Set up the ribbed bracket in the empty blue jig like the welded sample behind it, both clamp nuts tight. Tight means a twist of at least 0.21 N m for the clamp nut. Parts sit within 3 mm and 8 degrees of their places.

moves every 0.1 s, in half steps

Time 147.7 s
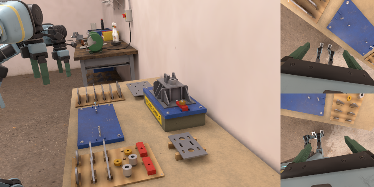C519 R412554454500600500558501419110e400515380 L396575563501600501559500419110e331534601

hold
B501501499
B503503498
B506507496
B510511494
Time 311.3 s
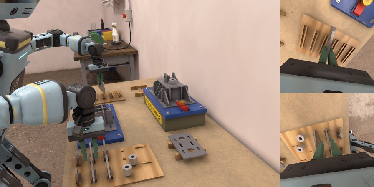C519 R454612420500600500403500476023e397546367 L433608614501600500409501459006e364534643

L505476392500442500500
L501478394500442500500
L503476396500440500500
L504478394499440502500e561484461
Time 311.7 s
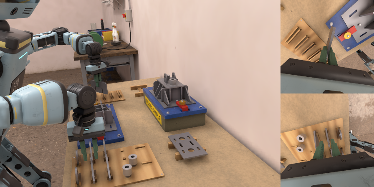C519 R454613420500600499403500476023e398546367 L434603587501600501441501420006e375532637

L505478392497440500500e559480457
L504478394498440499500e562484450
L503476393500440500500e562480444
L501478394499440502500e562482437
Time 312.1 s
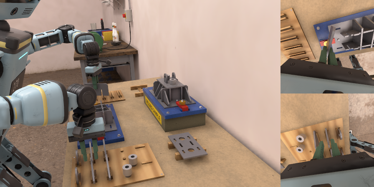C519 R454612420500600500403500476023e398546367 L435598564500600501482501402006e390528626

L505474397498440499500
L502484407499446502500
L503482421500456500500
L503498451500472500500
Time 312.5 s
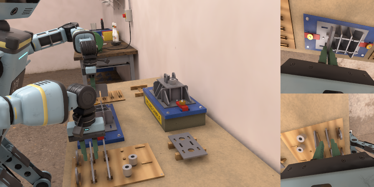C519 R454613420500600500403500476023e398546367 L436595545500600501519501402006e401525612

L500514480500486500500
L499516494
L500512500
L500506500
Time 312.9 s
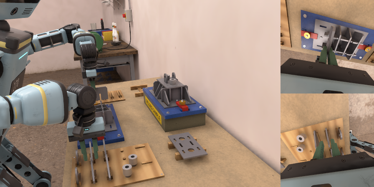C519 R454613420500600500403500476023e398546367 L436598543500600501523501403006e403527610

hold
hold
hold
L499502502
L499506502
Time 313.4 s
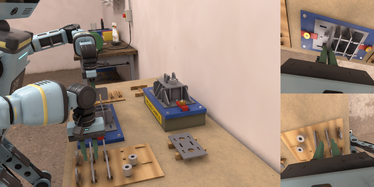C519 R454613420500600500403500476023e397546367 L436599543500600501523500403006e403527610

L500506500
L500504500
L500504500
L500504500
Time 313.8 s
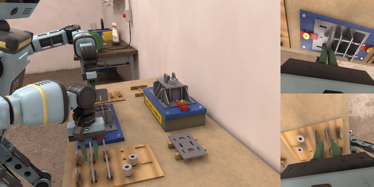C519 R454613420500600500403500476023e397546367 L436601544500600500523500403006e403528610

L500510500
L500516500e502504497
L500522500e502506497
L500524500e504508495
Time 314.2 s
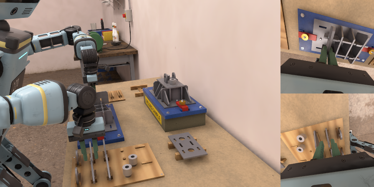C519 R454613420500600500403500476023e397546367 L436605544500600501523501403006e403529610

L498526499
L500524500
L500524500
L500526500
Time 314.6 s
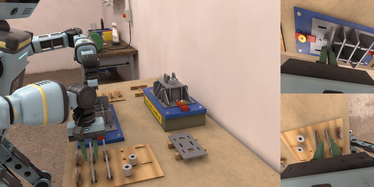C519 R454613420500600500403500476023e398546367 L436612544500600501523501403006e404533609

L500526500
L500524500
L500522500
L500518500
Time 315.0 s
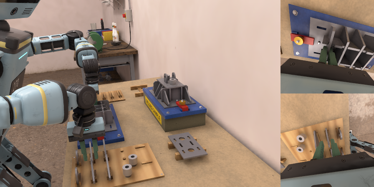C519 R454613420500600500403500476023e397546367 L436617544500600501523501403006e405536608

L498510499
hold
hold
L500502500500500500514
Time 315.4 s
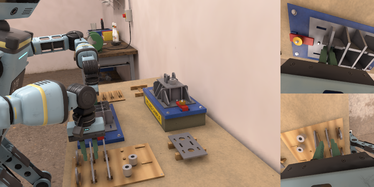C519 R454613420500600500403500476023e397546367 L436618544500600501523501403006e405537608

hold
hold
hold
R499504502 L500492500
R498514503 L500478500
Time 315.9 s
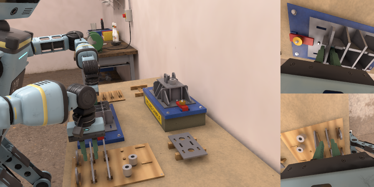C519 R454613420500600500403500476023e398546367 L436618544500600501523501403020e405537608

R498528503 L498458509500504500500
R499540502 L493438525500514500500e482458524
R500546500 L488442551500530500505
R498546499 L479466585500548500500
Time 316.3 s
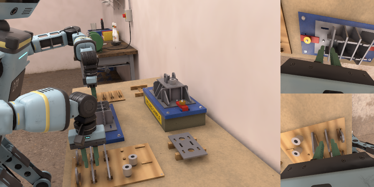C519 R453621420500600500403500476023e399548368 L435606549501600501511501401022e400530614

R500538500 L473488606499560502507
R500524503 L474494611499564502500e423496579
R500514500500500500477e504496501 L473496609500566500503e420496570
Re503494500 L473494609500566500500e416500561
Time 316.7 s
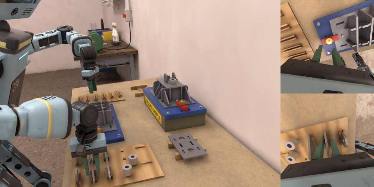C519 R453627420500600500403499476023e400550369 L429605570500600500470500404032e383529632

L473492609502566501504
L472494610502566501500
L475494610500566500504
L475494610500564500500e416506533
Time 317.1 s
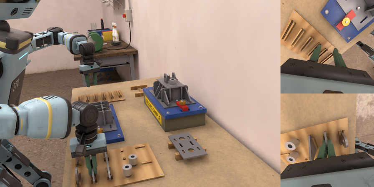C519 R453627420500600500403500476005e400549369 L422603597500600499424500435040e363531643

L475494603501562498503
L478494592501556498500
L482500572502544501500
L490506543502526501500
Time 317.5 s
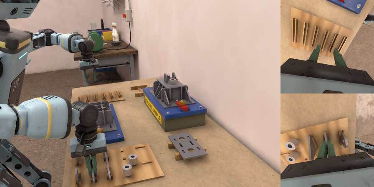C519 R453627420500600500403500476005e400549369 L417602617500600499404500471043e348533647

L497508520500512500500
hold
R500502500
hold
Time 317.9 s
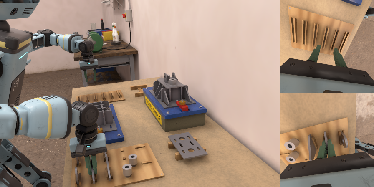C519 R453627420500600500403500476005e400549369 L417603620500600499403500476043e346534648

hold
hold
R500488500
R500472500
R502442501
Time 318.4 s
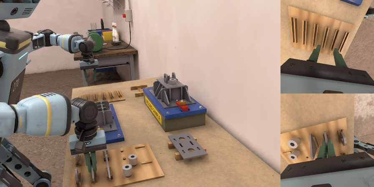C519 R453623420500600499403499476005e399548368 L417603620500600500403500476043e347534648

R500422510
R504426541
R505448578
R507474605
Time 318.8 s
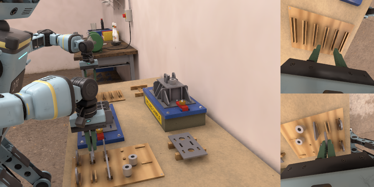C519 R454609432500600499403500476005e403548370 L417603619500600500403500476043e347534648

R509494619
R508504623
R509502621e579530577
R508502620e576524585
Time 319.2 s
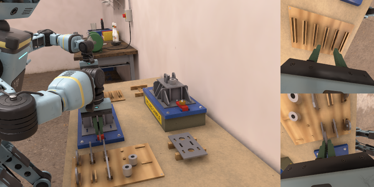C519 R455609459500600499403500476005e421556386 L417603619500600500403500476043e347534648

R509502621
R506504622
R508502623
R508504623
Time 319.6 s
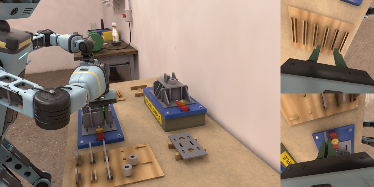C519 R457610486500600499403500476005e435561408 L417603620500600500403500476043e347534648

R507506617
R506520596
R506536571503500500500
R502542537
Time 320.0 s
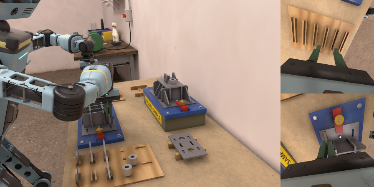C519 R458615505500600499403500476005e441565428 L417603620500600500403500476043e347534648

R501536508
R501526498
R500516497
R500506500
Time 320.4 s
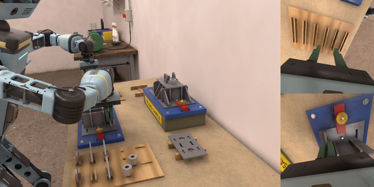C519 R458620505500600500403500476005e440568429 L417603619500600500403500476043e347534648

R500502500
hold
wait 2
R499500504
R498502509
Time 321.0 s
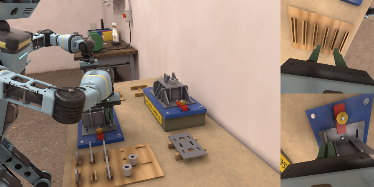C519 R458621505500600500403500476005e440568430 L417603620500600500403500476043e347534648

R499504507
R499504502
R500504500
R500504500
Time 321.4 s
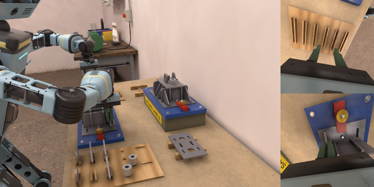C519 R458622506500600500403500476005e440569431 L417603620500600500403500476043e347534648

R498504499500498500500
hold
R501502498
R504502501
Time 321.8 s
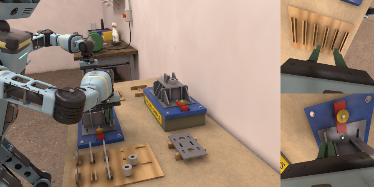C519 R458622506500600500403500475005e440569430 L417603620500600499403500476043e347534648

R504504501500502500500
R502504501500504500500
R498500499
R496498499
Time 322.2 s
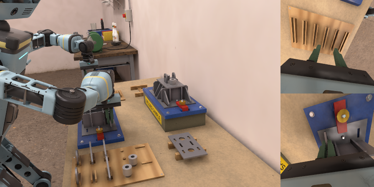C519 R458623506500600499403500477005e440569431 L417603620500600500403500476043e347534648

R496500499500498500500
R497500500500496500500
R500502500
R502502501
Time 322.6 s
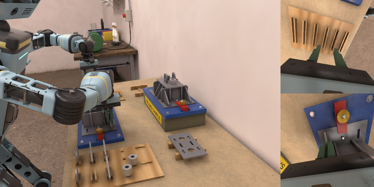C519 R458623506501600500403501475005e440569430 L417603620500600499403500476043e347534648

R502504501
R500506500
hold
hold
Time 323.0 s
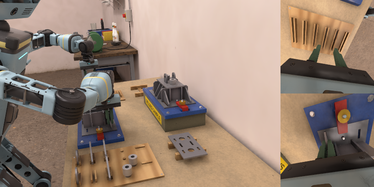C519 R458624506501600499403501475005e440569431 L417603620500600499403500476043e347534648

R498504499502500501515
hold
hold
hold
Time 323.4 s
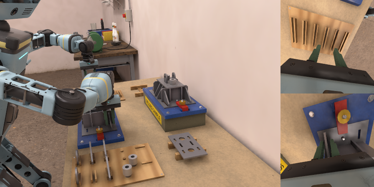C519 R458624506501600500403500475020e439570430 L417603620500600500403500476043e347534648

R502494501
R500482500
R500460500
R500436497
